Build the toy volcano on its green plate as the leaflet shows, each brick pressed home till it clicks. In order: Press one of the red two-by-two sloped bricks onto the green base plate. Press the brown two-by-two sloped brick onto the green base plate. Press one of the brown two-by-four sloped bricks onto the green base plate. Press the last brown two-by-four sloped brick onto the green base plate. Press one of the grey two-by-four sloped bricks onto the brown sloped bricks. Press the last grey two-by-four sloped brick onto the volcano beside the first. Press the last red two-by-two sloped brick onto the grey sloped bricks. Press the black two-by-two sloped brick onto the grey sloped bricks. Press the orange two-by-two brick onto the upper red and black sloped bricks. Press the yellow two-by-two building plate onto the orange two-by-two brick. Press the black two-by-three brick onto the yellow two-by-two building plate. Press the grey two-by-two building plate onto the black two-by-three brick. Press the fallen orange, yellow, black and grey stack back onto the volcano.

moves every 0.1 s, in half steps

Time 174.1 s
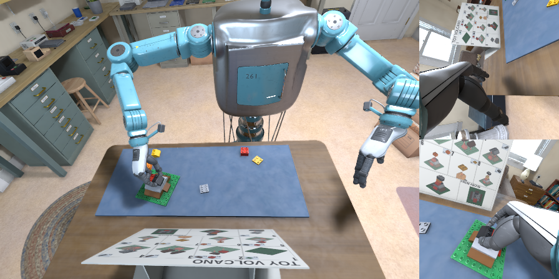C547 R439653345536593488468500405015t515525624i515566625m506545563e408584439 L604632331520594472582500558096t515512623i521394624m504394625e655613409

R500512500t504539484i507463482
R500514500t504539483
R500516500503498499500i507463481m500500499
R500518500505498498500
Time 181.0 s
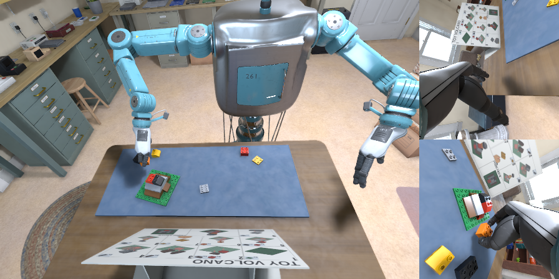C547 R424650366469595495517500401016t515525624i516566625m506545563e407576454 L604632331520594472582500558096t515512623i521394624m504394625e655613409

R522466466501442498500
R522472462500434500500
R523480460500432500500
R525488461500432500500
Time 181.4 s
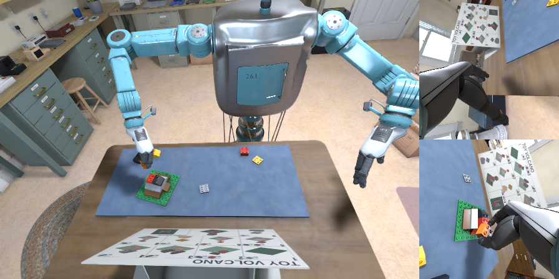C547 R429644358475595483559501419016t515525624i516566625m506545563e407577451 L604632331520594472581500558096t515512623i521394624m504394625e655613409

R525496461500432500500
R524502463498436499500
R521506470498446499500
R515506476498458499500t502513497m500501499
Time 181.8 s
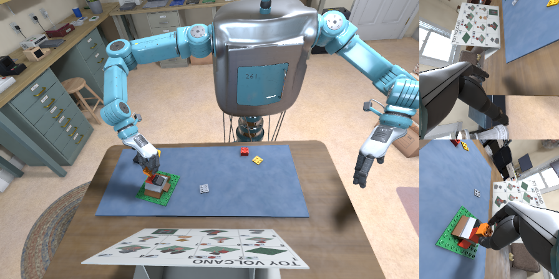C547 R434644350486595473588500453016t515525624i516566625m506545563e408582440 L604632331520594472581500558096t515512623i521394624m504394625e655613409

R510506483500470500500
R507506490499480502500
R504504495
hold
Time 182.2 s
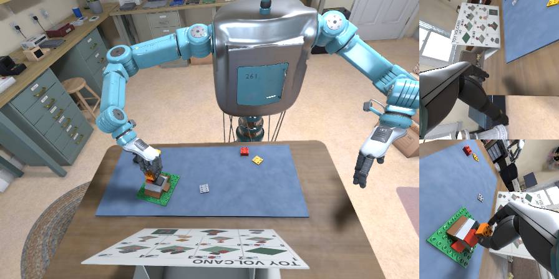C547 R436645347490595470595500468016t516525624i516566625m506545562e409585435 L604632331520594472582500558096t515512623i521394624m504394625e655613409

hold
R501506503502500501500
R501510503502498501500
R501510503
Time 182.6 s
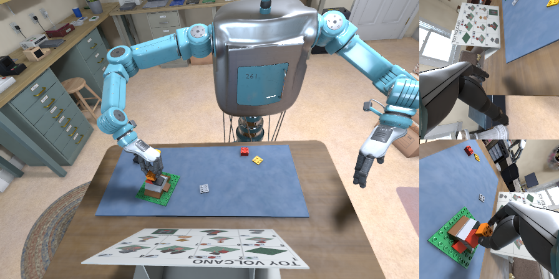C547 R436647347490595471595501468016t516525624i516566625m506545562e409585435 L604632331520594472582500558096t515512623i521394624m504394625e655613409

R499510502
R498508499
R496504498
R497502496
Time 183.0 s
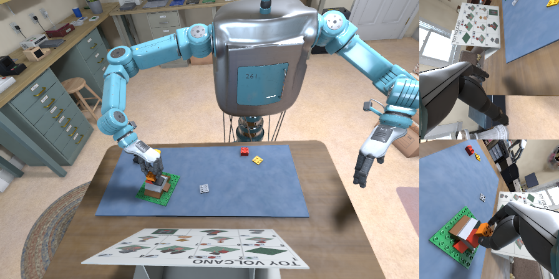C547 R436648347490595471595500468016t516525624i516566625m506545562e410585434 L604632331520594472582500558096t515512623i521394624m504394625e655613409

R498502495
R502502496
R504502497
R504502502
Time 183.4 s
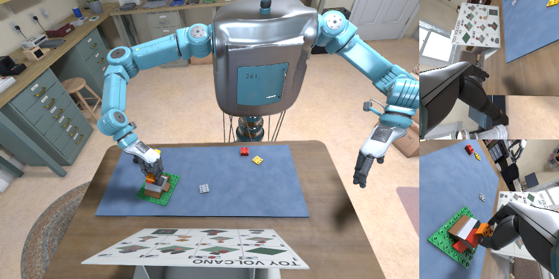C547 R436648347490595471595501468016t516525624i516566625m506545562e410585434 L604632331520594472582500558096t515512623i521394624m504394625e655613409

R503502504
hold
R497502501
hold
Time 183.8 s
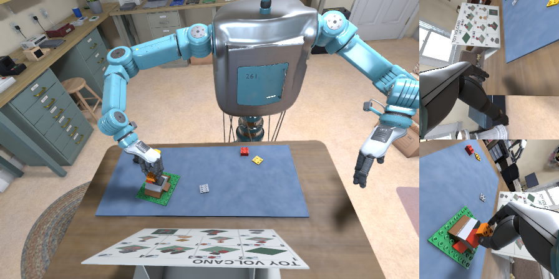C547 R436648347490595471595500468016t516525624i516567625m506545562e410585434 L604632331520594472581500558096t515512623i521394624m504394625e655613409

R498504499
hold
hold
R498506499t502517496i502483495m500499501
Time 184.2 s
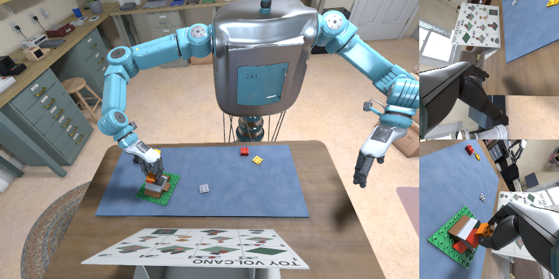C547 R436648347490595471595500468016t516525624i516566625m506545562e410585434 L604632331520594472582500558096t515512623i521394624m504394625e655613409

R498508499t503529490i504471489m500499502
R498512499t505539483i507462482m500499501e501496494
R499516502i505462481
R501518503501500503500i503461480m500501499
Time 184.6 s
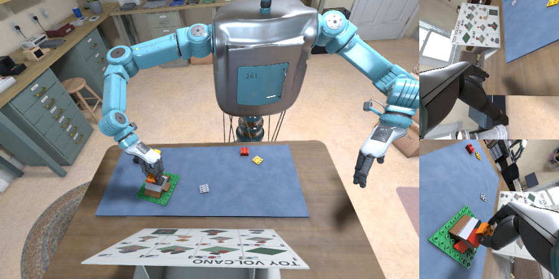C547 R436649347490595471595501468014t515527624i515566625m506544564e410585434 L604632331520594472582500558096t515512623i521394624m504394625e655613409

R500520500503500504500i506462481
R499518497503500504500t506538483
R498518499
Rt504539483
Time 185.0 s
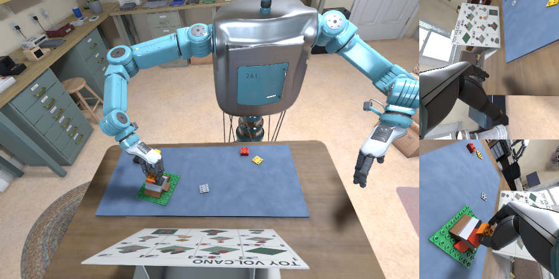C547 R436649347488595471595502468014t515526624i515566625m506545563e410585433 L604632331520594472582500558096t515512623i521394624m504394625e655613409

hold
Rt503530489i505470488
R498512499501500498500t501511497i501489497
R498508499502500496500t500499500i500501500
R496504498502500496500t501499500
R498500499t501499500i501502500
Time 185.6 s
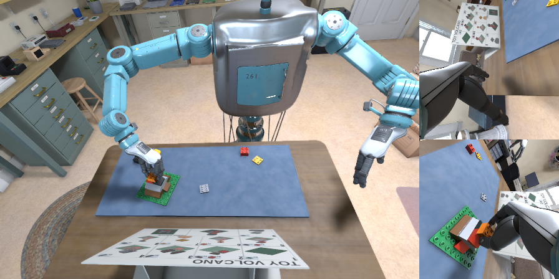C547 R436649347490595471595500468018t515524624i515568625m506545563e410585434 L604632331520594472582500558096t515512623i521394624m504394625e655613409

R498496499t501498500i501501500
R500494500t500494500i500505500m500499502
R500488500t500492500i500509500m500499505
R504480500t500494500m500500506
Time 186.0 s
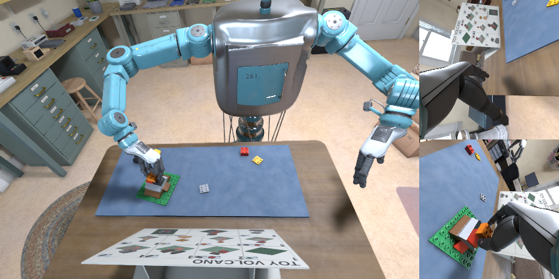C547 R436648347490595471595500468025t515519624i515573625m506544565e410585434 L604632331520594472582500558096t515512623i521394624m504394625e655613409

R513474501t500498500i500503500m500500506
R522472506m500500505
R530480507m500499505
R536488508
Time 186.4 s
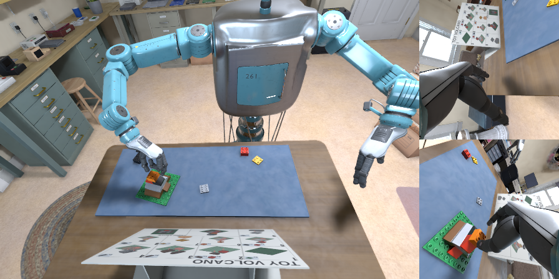C547 R440643348490595471595500468028t515517624i515577625m506544572e409583435 L604632331520594472581500558096t515512623i521394624m504394625e655612409

R524496505
hold
hold
hold
Rt500499500i500501500
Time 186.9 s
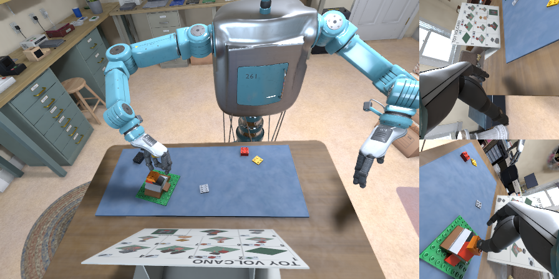C547 R443642349490595471595500468028t515517624i515576625m506544574e409583435 L604632331520594472582500558096t515512623i521394624m504394625e655613409

Rt500493501i500509501
Rt500483501i500519501
Rt500476500i500524499
Rt500478498i500520497
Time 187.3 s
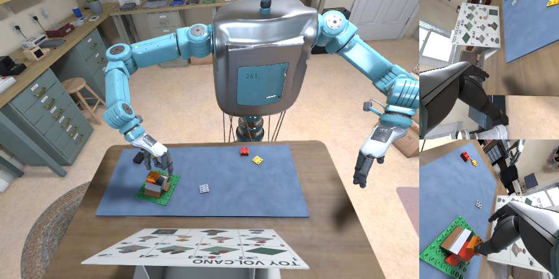C547 R443642349490595471595500468053t515501626i515595626m506544574e409583435 L604632331520594472582500558096t515512623i521394624m504394625e655613409

hold
hold
hold
hold
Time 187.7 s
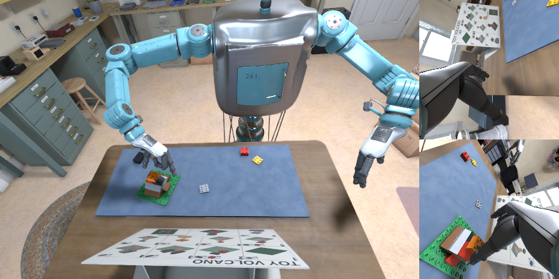C547 R443642349490595471595500468071t515488623i515606624m506544574e409583435 L604632331520594472582500558096t515512623i521394624m504394625e655613409

R517500506500494500500t500505501i500495502
R537500511503486499500t500510501i500489502
R558504514505478498500t500513501i500489501
R574508517507472499500t500511499i500488498
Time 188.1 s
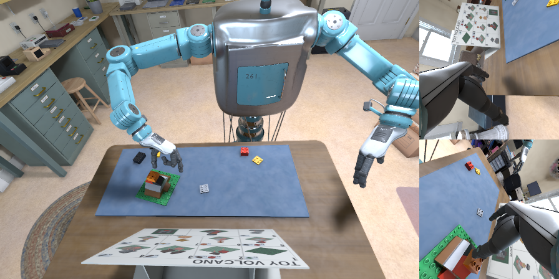C547 R452643351494596473598500480054t515500625i515594625m506544574e410584433 L604632331520594472581500558096t515512623i521394624m504394625e655613409

R589512522510468498500t500510493i500489491
R599516524512466499500t500512485i500487484
R602520523511464501500t501511484i501489485e523516442
R602522523511462501500t500507490i500497493
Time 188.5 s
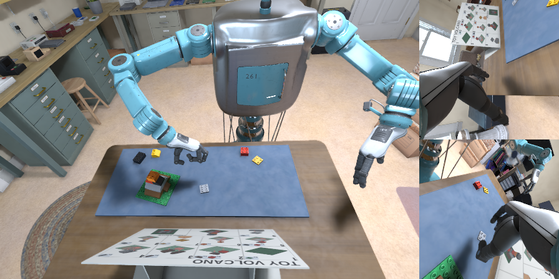C547 R474647356500598480600501505031t516514610i516577609m506544574e413588423 L604632331520594472581500558096t515512623i521394624m504394625e655613409

R602522523511462501500t500505495i500497497
R603526526511464501500t499504499i500497499m500500499
R602528523511464501500t500500499i500499499m500500501
R602528523510464502500t500501499i500499499e558524428
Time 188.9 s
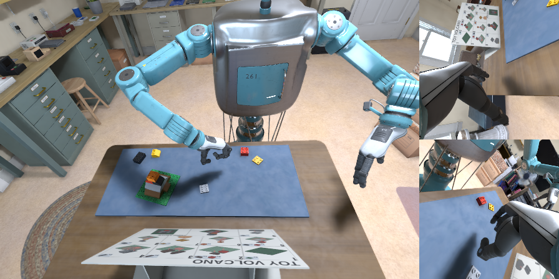C547 R496652362504599488595500533027t516518607i516576608m506544574e422593409 L604632331520594472581500558096t515512623i521394624m504394625e655613409

R602528523509464504500t501500499m500500501e566522429
R602526523507464503500e574524431
R602528523509464504500e584526433
R600526522509466504500e592522439
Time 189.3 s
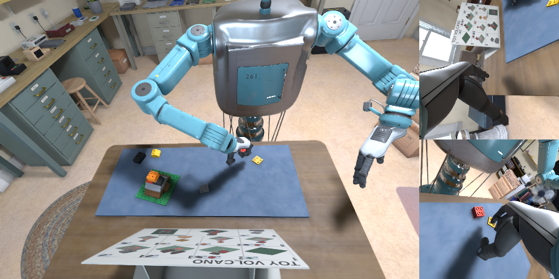C547 R518658367503600496582500557026t516518607i516575607m506544575e438599393 L604632331520594472581500558096t515512623i521394624m504394625e655613409

R590520520507468503500
R575518519505474504500
R557512515503480504500
R538508509502486501500
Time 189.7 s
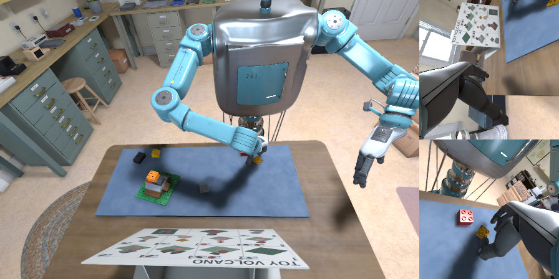C547 R532662371500600500571500571026t516518607i516575607m506544575e456602385 L604632331520594472581500558096t515512623i521394624m504394625e655612409

R518504504502494501500
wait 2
R500500500
hold
R500508500500502500500
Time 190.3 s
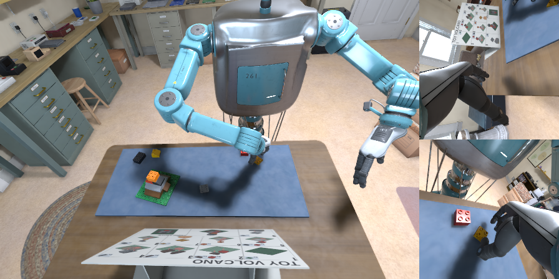C547 R534662371500600500570500572026t516518607i516575607m506544575e458603384 L604632331520594472582500558096t515512623i521394624m504394625e655612409

R500516500500504500500
R501522498500504500500
R500524500
R500524500
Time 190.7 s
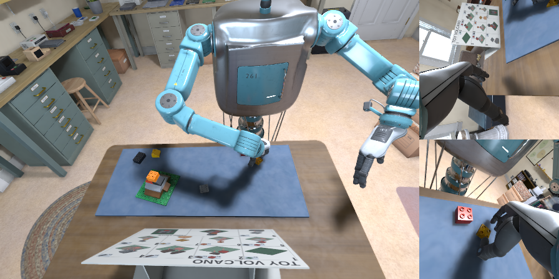C547 R534666371500600500571500570026t516518607i516575607m506544575e459605385 L604632331520594472581500558096t515512623i521394624m504394625e655612409

R500522500
R500518500
R500514500
hold
